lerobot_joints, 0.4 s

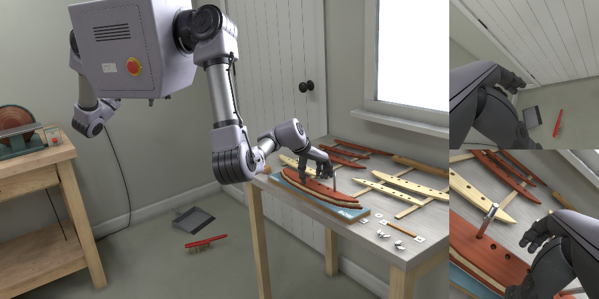R joints -29 15 115 -9 -57 42, 317 -373 67, -1 3 -100, 88 -47 -2, 60, tips 15 9 124, 24 84 125, 5 84 125, -14 84 122, -36 84 110. L joints 4 31 130 26 -92 19, 459 354 294, 1 0 -100, -100 1 -1, 96, tips 15 12 123, 26 -105 124, 5 -106 125, -16 -106 122, -39 -100 104. Torso joints 657. Base. Camera -822 -740 661, 79 49 -36, 48 -87 -13
{"right_j1.pos": -28.5, "right_j2.pos": 14.9, "right_j3.pos": 114.9, "right_j4.pos": -9.2, "right_j5.pos": -56.8, "right_j6.pos": 42.4, "right_grip.pos": 62, "right_thumb_x.pos": 14.8, "right_thumb_y.pos": 9.3, "right_thumb_z.pos": 124.0, "right_index_x.pos": 23.8, "right_index_y.pos": 83.8, "right_index_z.pos": 125.4, "right_middle_x.pos": 5.0, "right_middle_y.pos": 83.8, "right_middle_z.pos": 125.4, "right_ring_x.pos": -14.1, "right_ring_y.pos": 84.1, "right_ring_z.pos": 121.9, "right_little_x.pos": -35.8, "right_little_y.pos": 84.1, "right_little_z.pos": 109.7, "left_j1.pos": 4.2, "left_j2.pos": 31.1, "left_j3.pos": 129.7, "left_j4.pos": 26.0, "left_j5.pos": -92.0, "left_j6.pos": 18.6, "left_grip.pos": 100, "left_thumb_x.pos": 15.0, "left_thumb_y.pos": 12.2, "left_thumb_z.pos": 123.0, "left_index_x.pos": 25.9, "left_index_y.pos": -105.4, "left_index_z.pos": 124.4, "left_middle_x.pos": 5.0, "left_middle_y.pos": -106.2, "left_middle_z.pos": 125.3, "left_ring_x.pos": -16.1, "left_ring_y.pos": -106.3, "left_ring_z.pos": 121.7, "left_little_x.pos": -39.3, "left_little_y.pos": -100.2, "left_little_z.pos": 103.7, "t1.pos": 657.4, "forward.pos": 0.0, "left.pos": 0.0, "turn_left.pos": 0.0}

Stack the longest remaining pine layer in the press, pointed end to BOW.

{"right_j1.pos": -26.1, "right_j2.pos": 33.9, "right_j3.pos": 108.6, "right_j4.pos": 4.4, "right_j5.pos": -52.4, "right_j6.pos": 49.1, "right_grip.pos": 61, "right_thumb_x.pos": 14.7, "right_thumb_y.pos": 10.1, "right_thumb_z.pos": 124.0, "right_index_x.pos": 24.1, "right_index_y.pos": 84.3, "right_index_z.pos": 125.4, "right_middle_x.pos": 5.0, "right_middle_y.pos": 84.5, "right_middle_z.pos": 125.4, "right_ring_x.pos": -13.9, "right_ring_y.pos": 84.3, "right_ring_z.pos": 121.9, "right_little_x.pos": -35.6, "right_little_y.pos": 83.7, "right_little_z.pos": 109.6, "left_j1.pos": 4.2, "left_j2.pos": 31.2, "left_j3.pos": 129.8, "left_j4.pos": 26.0, "left_j5.pos": -91.9, "left_j6.pos": 18.6, "left_grip.pos": 100, "left_thumb_x.pos": 15.0, "left_thumb_y.pos": 12.0, "left_thumb_z.pos": 123.1, "left_index_x.pos": 25.9, "left_index_y.pos": -105.4, "left_index_z.pos": 124.4, "left_middle_x.pos": 5.0, "left_middle_y.pos": -106.2, "left_middle_z.pos": 125.3, "left_ring_x.pos": -16.1, "left_ring_y.pos": -106.3, "left_ring_z.pos": 121.7, "left_little_x.pos": -39.7, "left_little_y.pos": -100.1, "left_little_z.pos": 103.8, "t1.pos": 657.4, "forward.pos": -0.1, "left.pos": 0.0, "turn_left.pos": 0.0}
